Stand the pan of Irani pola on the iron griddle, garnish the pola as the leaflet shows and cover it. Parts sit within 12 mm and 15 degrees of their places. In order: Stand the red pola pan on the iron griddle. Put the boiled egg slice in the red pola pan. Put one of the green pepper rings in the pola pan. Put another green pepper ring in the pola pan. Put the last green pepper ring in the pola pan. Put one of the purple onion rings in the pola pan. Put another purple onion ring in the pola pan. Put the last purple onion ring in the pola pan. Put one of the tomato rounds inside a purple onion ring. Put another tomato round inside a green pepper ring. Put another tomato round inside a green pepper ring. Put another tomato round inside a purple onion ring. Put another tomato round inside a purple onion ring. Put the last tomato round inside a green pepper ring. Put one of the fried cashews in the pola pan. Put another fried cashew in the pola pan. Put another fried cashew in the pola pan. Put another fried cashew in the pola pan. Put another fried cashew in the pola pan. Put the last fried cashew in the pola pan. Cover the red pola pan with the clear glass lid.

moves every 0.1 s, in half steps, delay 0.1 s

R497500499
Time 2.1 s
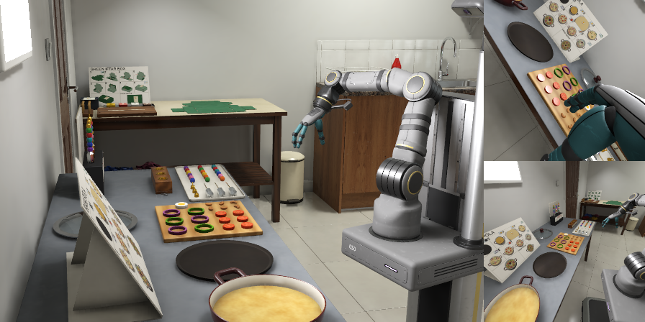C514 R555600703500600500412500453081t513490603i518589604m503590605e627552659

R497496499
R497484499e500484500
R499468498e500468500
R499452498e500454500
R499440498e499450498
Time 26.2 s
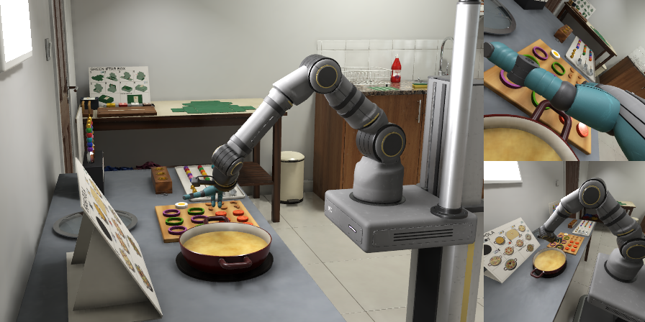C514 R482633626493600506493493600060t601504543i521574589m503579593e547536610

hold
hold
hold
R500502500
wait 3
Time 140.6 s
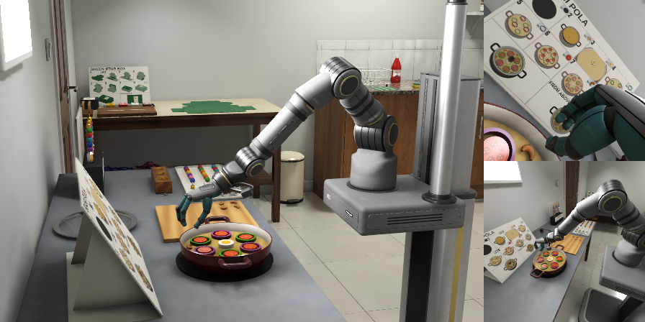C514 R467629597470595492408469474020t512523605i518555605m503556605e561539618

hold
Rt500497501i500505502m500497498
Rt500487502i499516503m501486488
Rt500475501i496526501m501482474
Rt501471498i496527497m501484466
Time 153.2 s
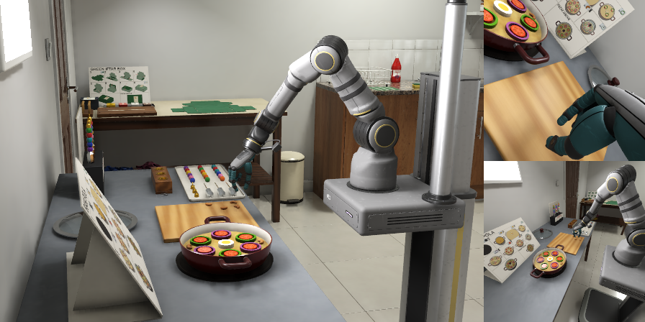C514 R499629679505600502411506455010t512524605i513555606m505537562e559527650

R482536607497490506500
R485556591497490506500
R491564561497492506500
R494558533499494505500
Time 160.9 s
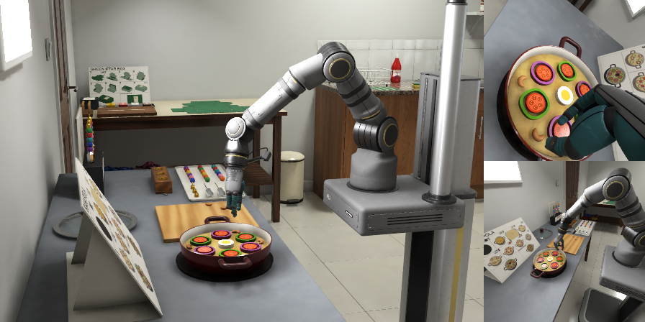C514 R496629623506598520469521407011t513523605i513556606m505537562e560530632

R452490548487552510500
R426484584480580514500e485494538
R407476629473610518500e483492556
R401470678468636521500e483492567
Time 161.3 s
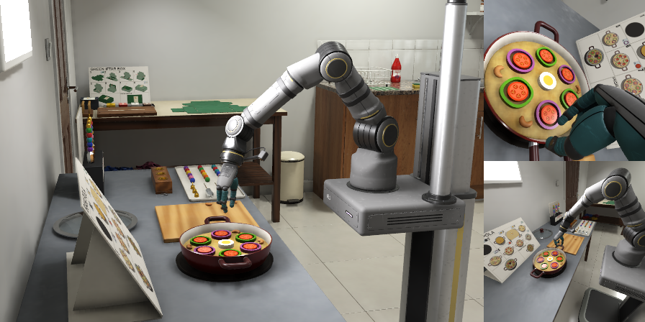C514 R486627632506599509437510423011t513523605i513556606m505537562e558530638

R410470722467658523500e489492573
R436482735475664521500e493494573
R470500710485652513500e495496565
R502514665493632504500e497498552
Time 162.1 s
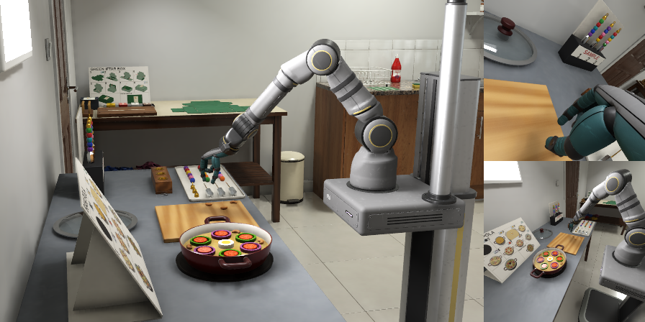C514 R476627692490599497429495570011t513523605i513556606m505537562e556529658

R557512527502562483500e502502520
R548508516501546486500e502500515
R533504509501530490500e500500509
R518502504501516495500e500500504
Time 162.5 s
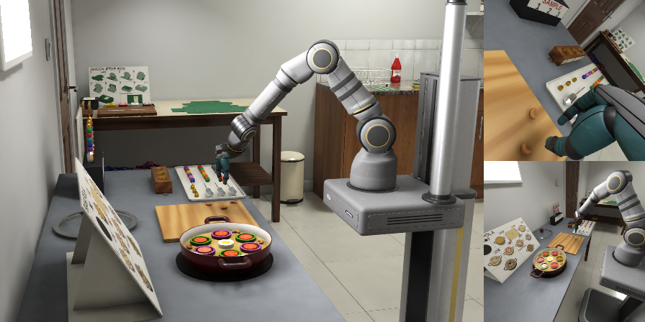C514 R486629697497600500457499590011t513523605i513556606m505537562e556529660

hold
hold
hold
hold
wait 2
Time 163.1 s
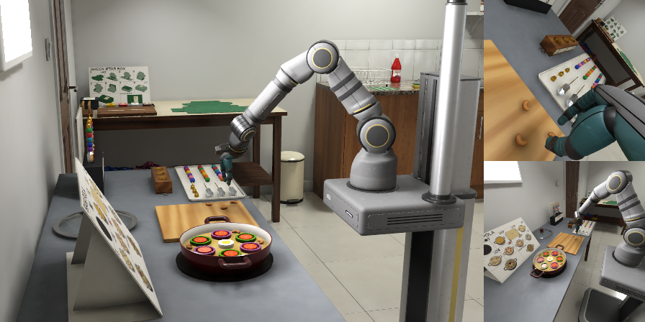C514 R488629697500600500463500593011t513523605i513556606m505537562e556529661

R499500498
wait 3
R500526500499500498500
R501552502
R500572500
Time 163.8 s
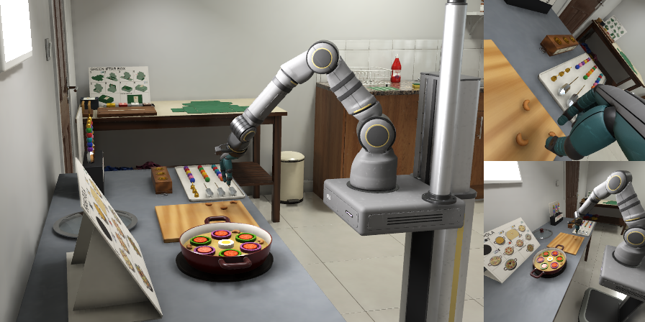C514 R488630697500600500463500593011t513523605i513556606m505537562e556529661

R498570501
R500548500
hold
hold
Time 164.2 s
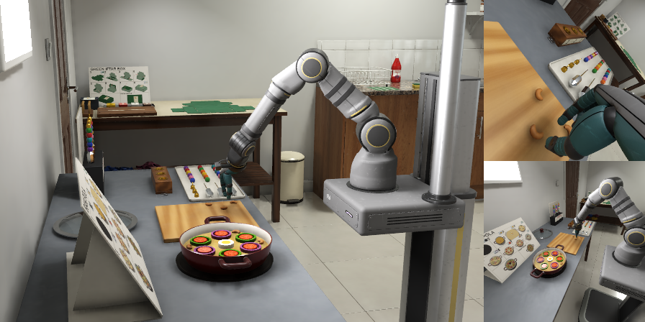C514 R488643697501600500463500593011t513523605i513556606m505537562e548535660

hold
R496510500
R492520498
R489526497498500501500
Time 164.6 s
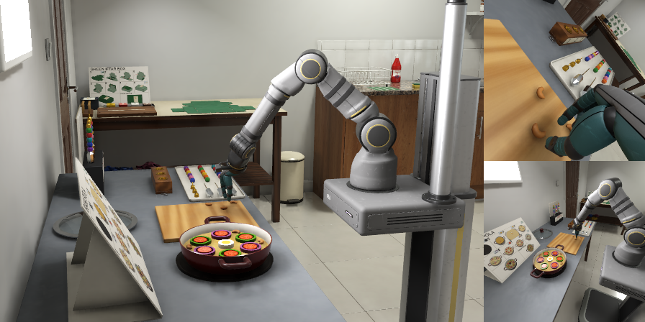C514 R488644697500600500463500593011t513523605i513556606m505537562e547537660

R491526496
R494528497
R496528498
R497520499
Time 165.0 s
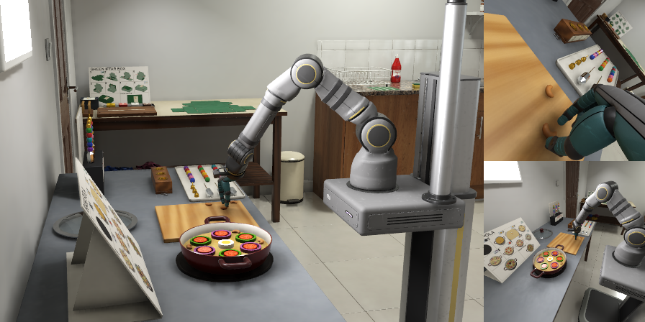C514 R486649696500600499463501593011t513523605i513556606m505537562e544540659

R498508501
hold
hold
Rt500506500i501493500
hold
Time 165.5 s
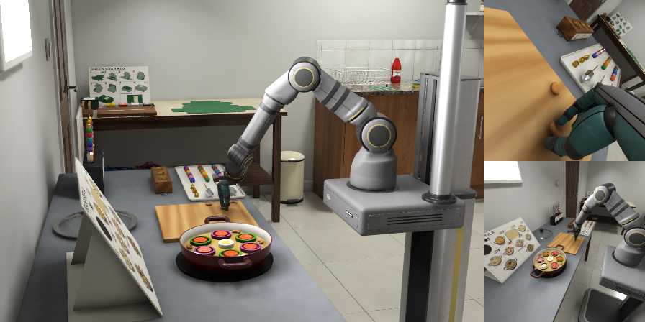C514 R486650696500600499463501593011t513523605i513556606m505537562e544541659

Rt500506500i501493500
Rt500505500i501492500
Rt500502499i500495498
Rm500500499
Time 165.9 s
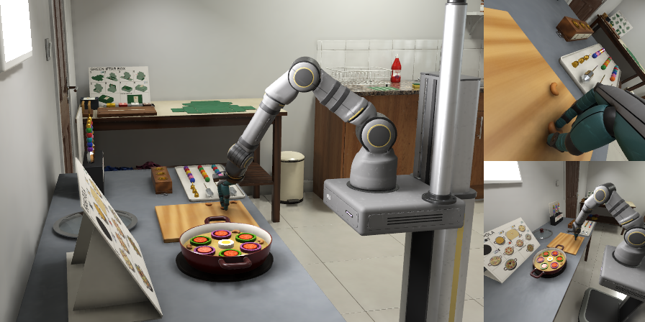C514 R486650696500600499463501593004t513527605i513551607m505537562e544541659

R502484499
R501452497500498500500m500500498
R502420487497496499500
R504402470496492498500
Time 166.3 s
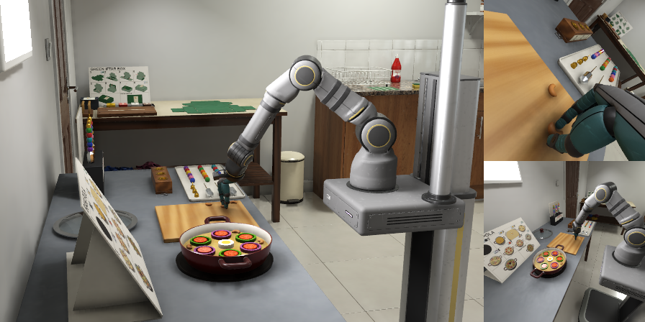C514 R486647696500600499463501593005t512526605i513549605m505537561e545539659

R510408444494492497500
R514430416494490497500
R518458393495490496500
R518480382495490496500
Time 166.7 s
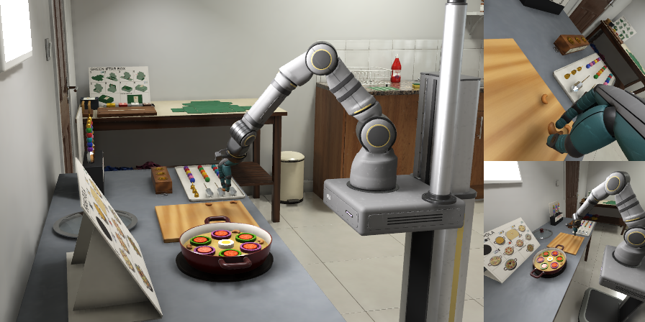C514 R488630685501600496457504590005t512526605i513549605m505537560e558527657

R519494379495492496500e518488476
R520500381494492497500
R520500381494492497500
R519500379495490496500
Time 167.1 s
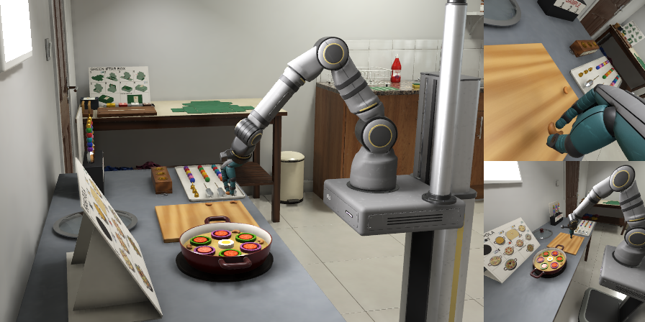C514 R492629663503600493453507588005t512526605i513549605m505537560e561526652

R519500379495490496500i500498500
R519500379495490496500
R519500379494490497500
R520500378494490497500
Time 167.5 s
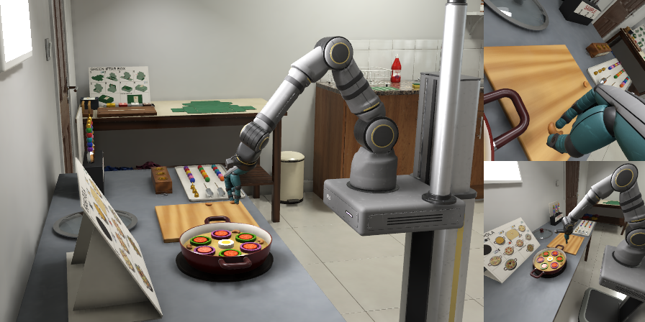C514 R495629640506599491448511584005t512526604i513550606m505537560e561526646

R519500379495490496500
R519500379495490496500
R519500379495490496500e484518468
R520500381494490497500e483522466
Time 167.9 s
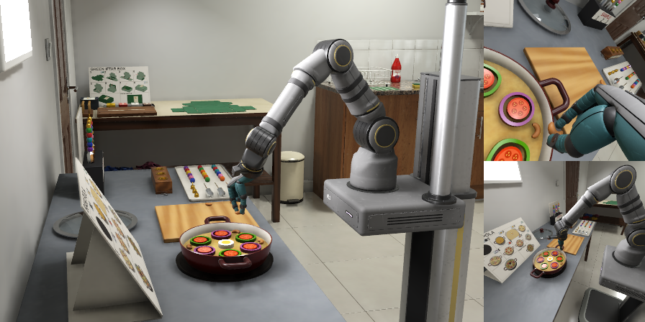C514 R499629618509599488443514581005t512526604i513550606m505537560e559529640

R520502381494492497500e481526463
R520504381494492497500
R516518387495490496500
R515540402496490498500
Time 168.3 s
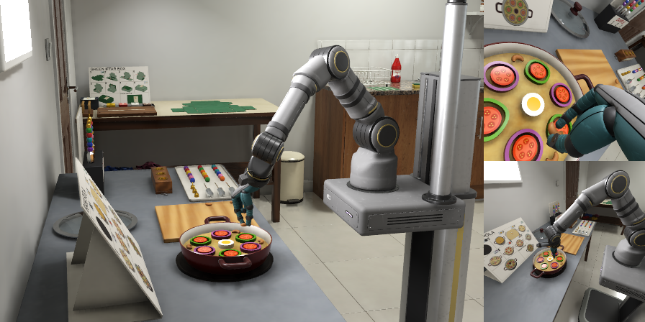C514 R502630596512598486439518577005t512526604i513550606m505537560e556534632

R511556430496492498500
R505562465
R501550490
R500528500
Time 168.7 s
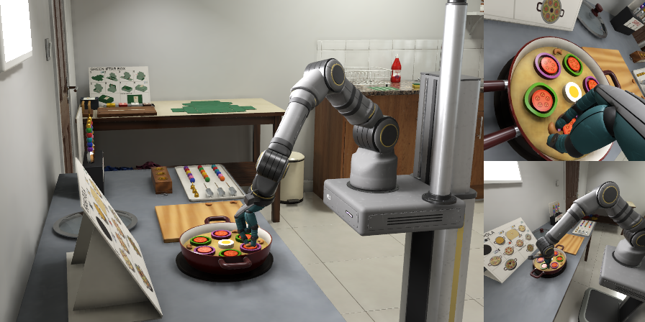C514 R504640584514598485436520574005t512526604i513550606m505537560e552542625

hold
hold
hold
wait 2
R498498504
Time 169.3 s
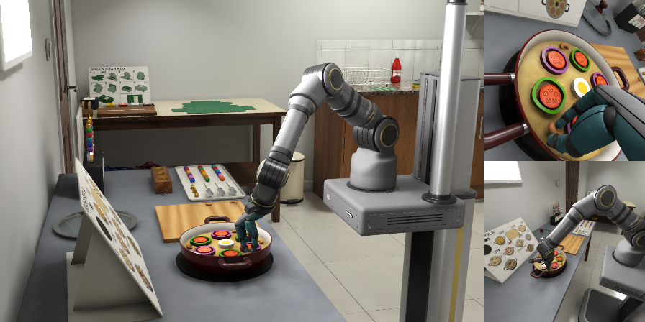C514 R504642584514598485436520574005t512526604i513550606m505537560e552542625

hold
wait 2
R501500502i500498499
R500502500t500501500i500499500
Rt500499500i500501500
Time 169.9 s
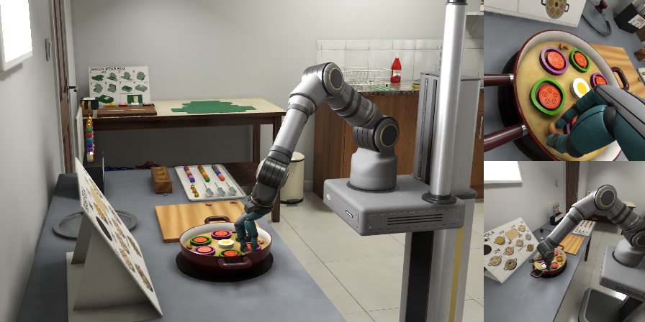C514 R504642584514598485436520574005t512526604i513550606m505537560e552542625

Rt500498500i500501500
Rt500498500i500502500
R499496503t500497500i499503500
R499478503t500497500i499505500
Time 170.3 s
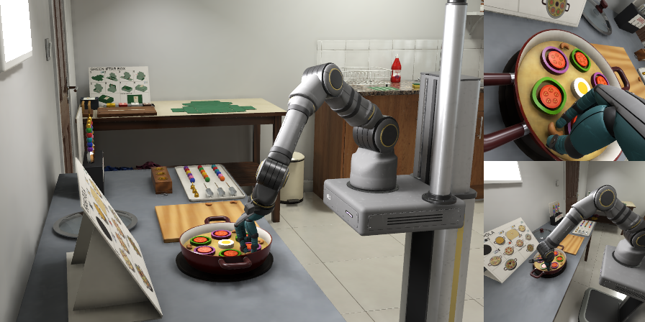C514 R504642584514598485436520574007t512525605i513551606m505537560e551542625

R501456502t500499500m500500501
R501434502
R501426502m500500502
R499446503
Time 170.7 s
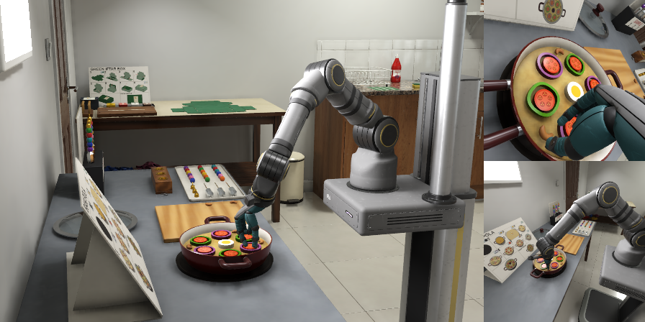C514 R504634584513598485436520574011t512523605i512556606m505537561e555538627

hold
R498494501
hold
hold
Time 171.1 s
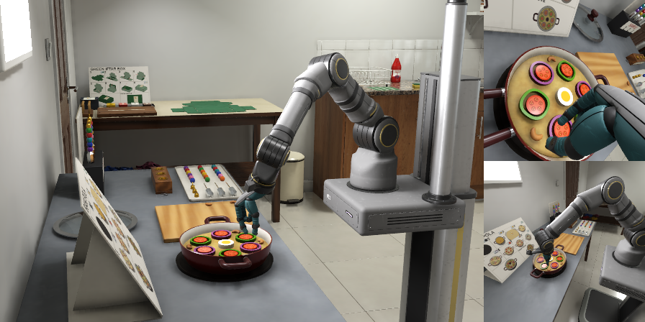C514 R504629584514598485436521574011t512523605i512556606m505537562e555536628

Ri500500499
Rt500497501i500505501m500500504
Rt500487501i500516501m499504519
Rt500475501i502524501m498523537
Rt501471498i504526498m497543537
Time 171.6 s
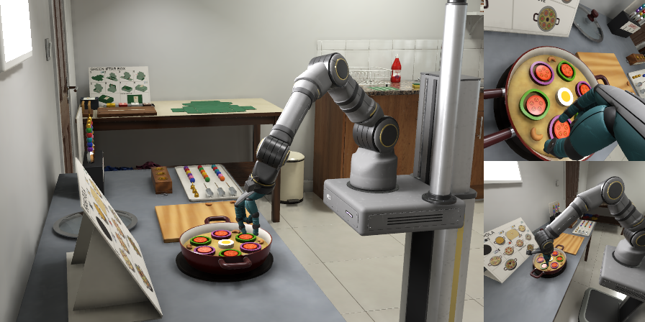C514 R504629584514598485436520574031t512512606i512570607m504540581e555536628

Rt501478497i505519497m499545524
Rm500530508
Rm501517501
hold
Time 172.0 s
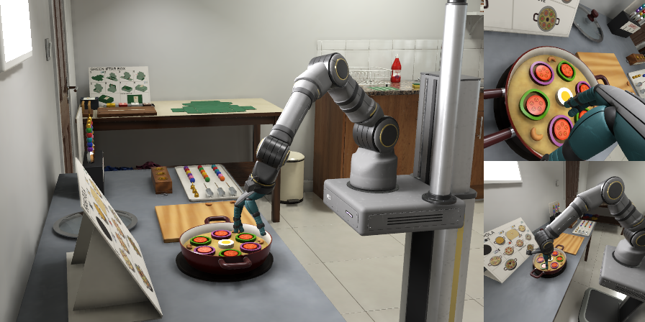C514 R504629584514598485436520574081t513490603i517589604m503585606e555536628

hold
hold
R497498536501506502500t500507501i500497501m500498500e500488521
R494498575501512502500t500513501i500492501m500492499
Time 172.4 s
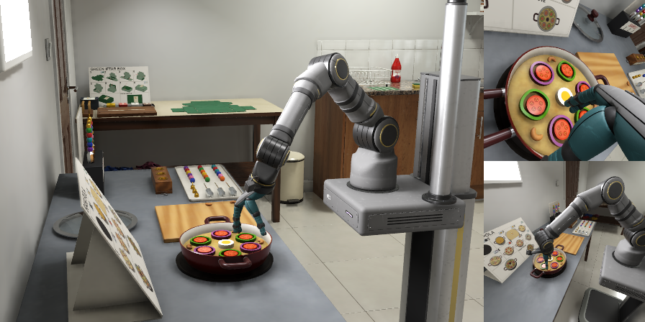C514 R504629585513598485436520574081t513491604i517589604m504589606e555536629

R493500610504520502500t500516501i500489501m500489500
R491500622504522502500t499513500i500488500m500489500
R491500629505524504500t499512500i500489500m500488500
R490498632505524501500t500514500i500489500m500488500
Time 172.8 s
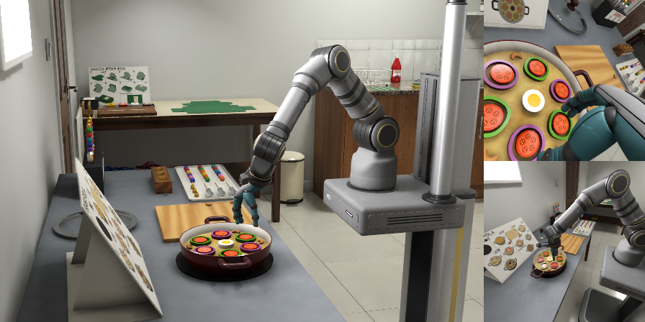C514 R503629603510598485444518581058t513506604i517576605m504577605e557531635

R491498634505524501500t500515500i500489500m500488500
R492500631505524501500i500489500m500488500
R492500631506524503500t500503500i500488500m500488500
R492500631506524503500t500503500i500494500m500495500
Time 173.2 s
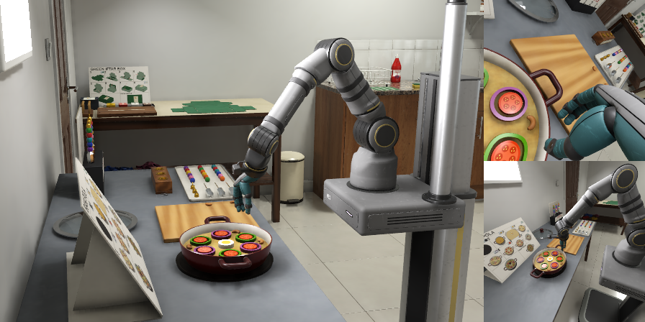C514 R501629627506599487457515589029t513521605i517563606m504563605e561527642

R492500631505524501500i500495500m500495500
R491500629505524501500i500499499m500500499
R489500630507524501500t500501500i501498500m500497500e495500535
R489500630507524501500t500501500i500498500m500499500
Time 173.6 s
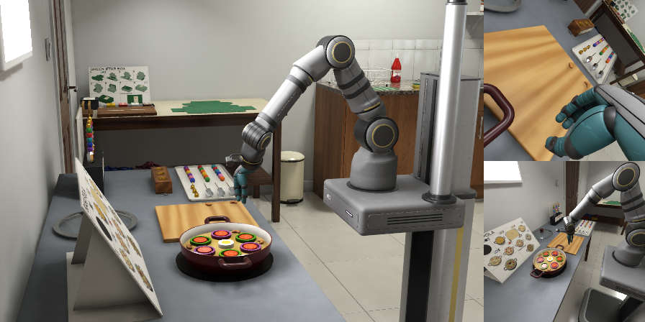C514 R499629654503599490473511596021t513523605i517556605m504557605e562525649

R490500632507524501500i500499500
R492498631505524501500m500499500
R491498629505524501500
R491500629507524501500
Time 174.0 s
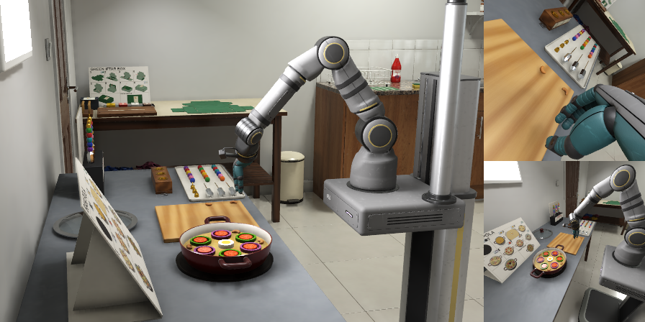C514 R498629678501600493488507599020t513523605i517555605m504556605e560526655

R491504629507524501500
R490512628507524501500
R490532621507524501500
R491552606507524501500
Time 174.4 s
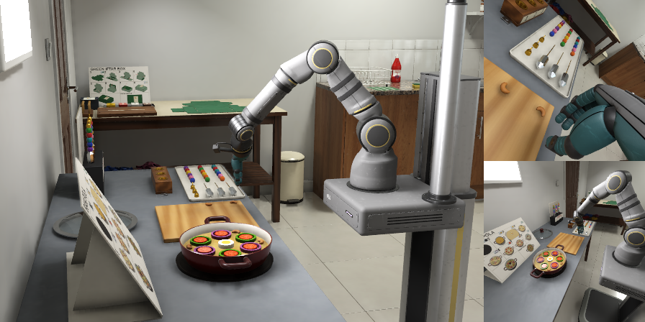C514 R496630698500600496501504600019t513523605i517555605m504555605e556529660

R495564572505520501500e450552529
R497562539505514501500t500499500e458546519
R498544513503508501500
hold
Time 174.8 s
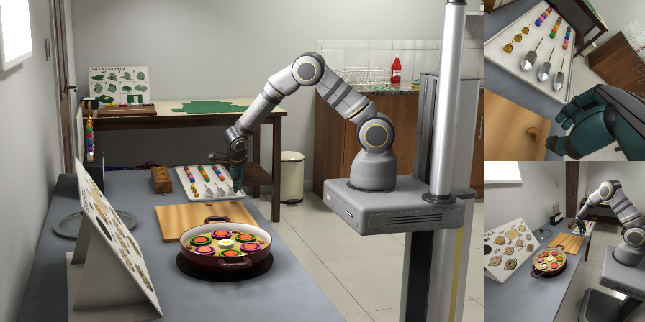C514 R496642711500600500514500599020t513523605i517555605m504555605e546539665

hold
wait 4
R499500498
hold
hold
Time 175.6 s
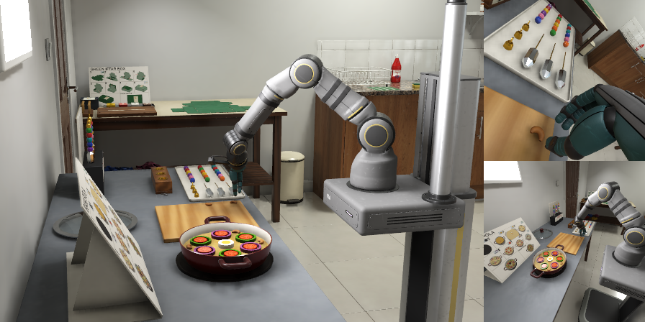C514 R495643711500600500514500599020t513523605i517555605m504555605e546539665

hold
R497510502
R492520502
R489526501
R489528501503498501500
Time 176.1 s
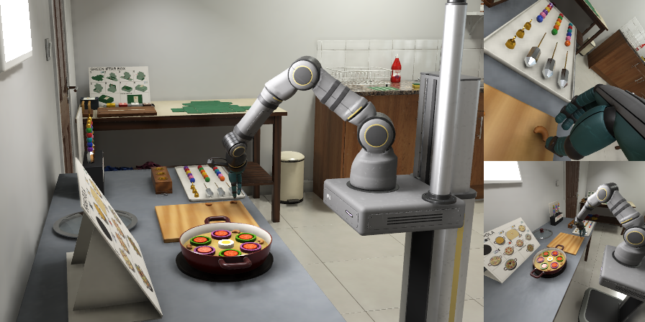C514 R494646711500600500514500599020t513523605i517555605m504555605e544542666

R494528501
R498528501
R500518500500500500500
R498508501
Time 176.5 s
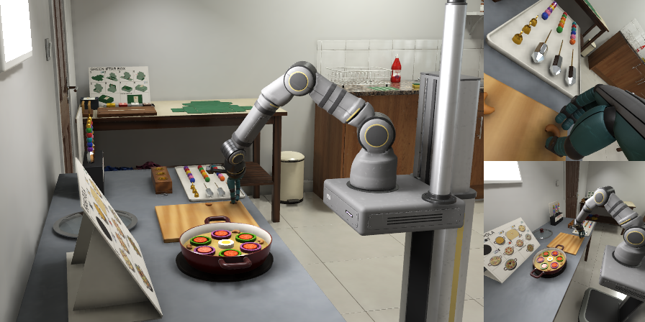C514 R494650711500600501513499599020t513523605i517555605m504555605e541545665

hold
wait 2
Rt500506500i500496500m500495500
hold
Ri500496500m500495500
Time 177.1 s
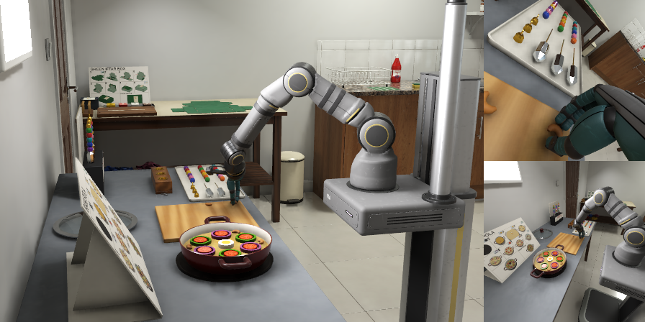C514 R493651711500600501513499599014t513526605i517553605m504552605e541545665

Rt500506500i500495500m500495500
Rt500505500m500495500
Rt500502500i500499500m500499500
Rt501506498i500498499m500499499
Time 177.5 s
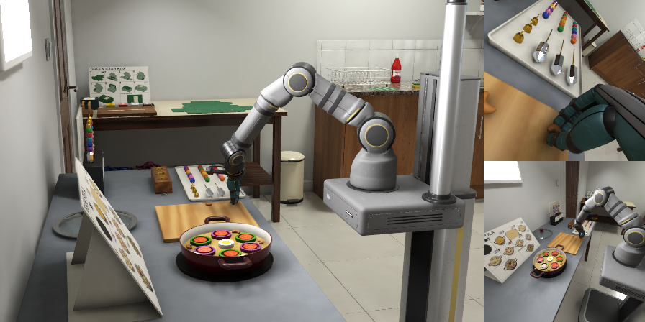C514 R493650711500600501513499599009t513528606i517550606m504549606e541545665

Rt501507497i500497498
R499484498500498500500t501509497i500495498m500496498
R499450498502492499500t500508498m500496499
R496416484504484500500
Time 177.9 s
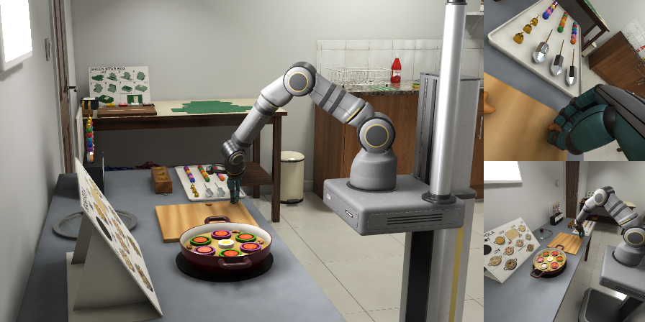C514 R493649711500600501512499599008t513529605i518551605m504549605e542545665

R494398465509476500500
R488408435511472499500
R483432409511470499500
R478462388509470500500
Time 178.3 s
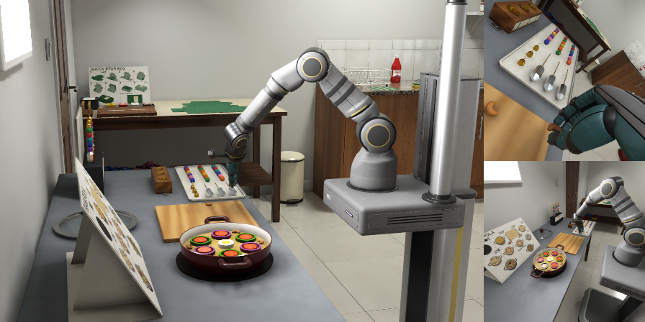C514 R491631701499600507495493600008t513529605i518550605m503549606e551533658

R475482379510470501500e516486459
R474496374510470501500
R474500374510470501500
R476502373510470501500
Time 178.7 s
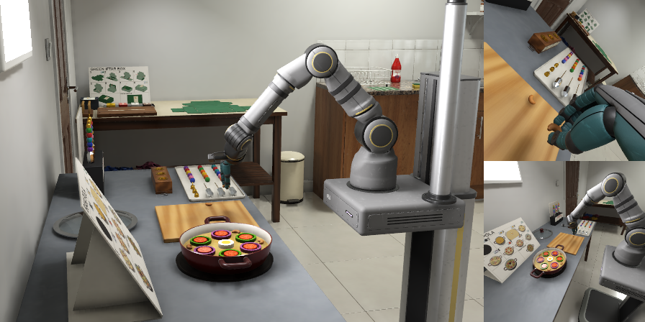C514 R487629682497599512479488597008t513529605i518550605m503549606e553531652

R476500373508470502500
R474500374509470504500
R475500376509470504500
R474500374507468505500
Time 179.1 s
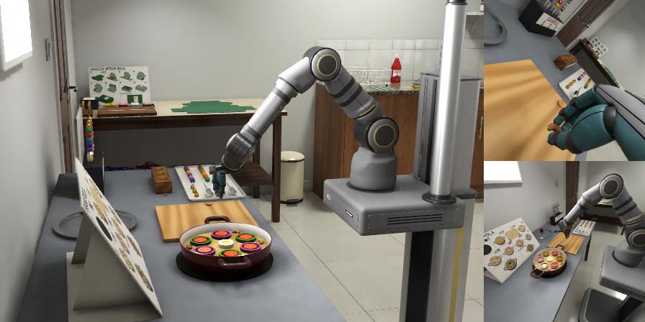C514 R483629659493598517461481590008t513529605i518550605m503549606e553532644

R475500376507470505500
R477502375507470505500
R477506375507470505500e490530458
R477518382508468507500
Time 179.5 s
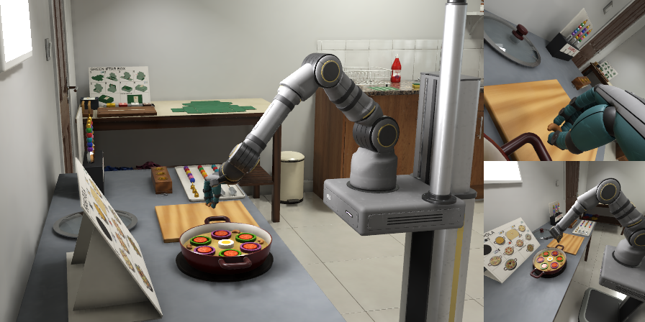C514 R477629633486597521443475578008t513529605i518550605m503549606e551537633

R480538396507470508500
R486556423506474506500
R492564458502484503500
R497552486
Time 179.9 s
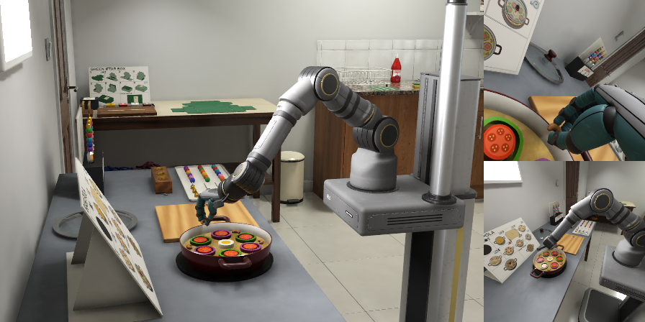C514 R474638618479595522433470567008t513529605i518550605m503549606e548546625

R498530501
hold
hold
hold
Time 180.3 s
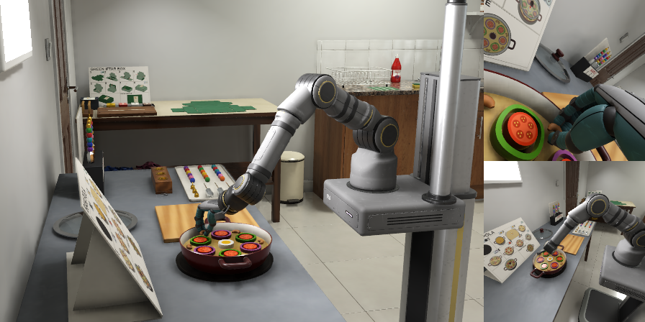C514 R474642618479595521432470567008t513529605i518550605m503549606e547548624

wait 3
R499498503
hold
Ri500496499m500496498
hold
R501500502
hold
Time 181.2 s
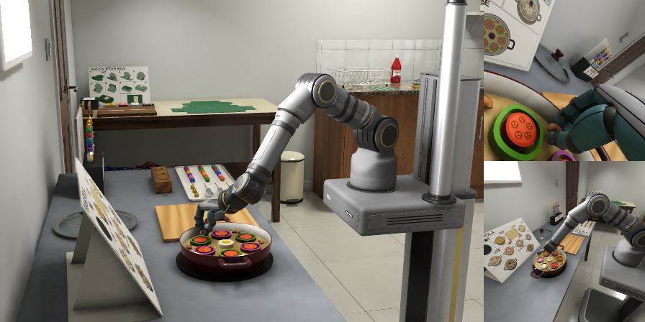C514 R474642618479595521432470567008t513529605i518550605m503549606e547548624

Rt500504499i500498500m500498499
R501502502t500501500i499500500m500500501
Rt500499500i500501500m500501500
Rt500498500i500502500m500502500
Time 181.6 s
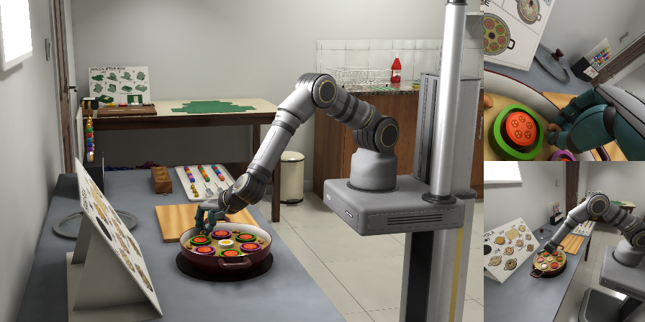C514 R474642618478595521432470567009t513528605i518551606m503549606e547548624

Rt500498500i500502500m500503500
Rt500497500i500503500m500504500
R498482504500496500500t500495500i500504500m500508500
R499450505500492500500t500497500i500502500
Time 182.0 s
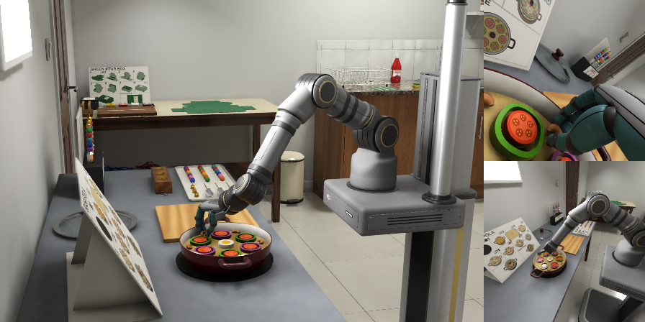C514 R474642618478595521432470567015t513525605i518554605m503551605e548548624

R499430526497484499500i500501500
R500430564495474496500t500500499m500500499
R500452601496466493500m500499500
R503476623495462491500
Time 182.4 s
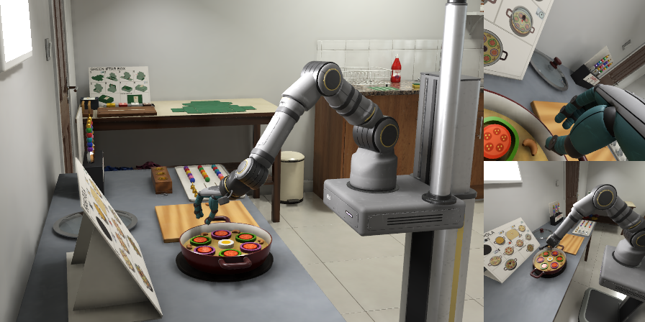C514 R474631624477596517424471559020t513523605i518555606m503557605e554535633

R507492630495460491500m500499500
R511498632495460491500
R519500630495460491500e518470584
R525502629497460490500e516476606
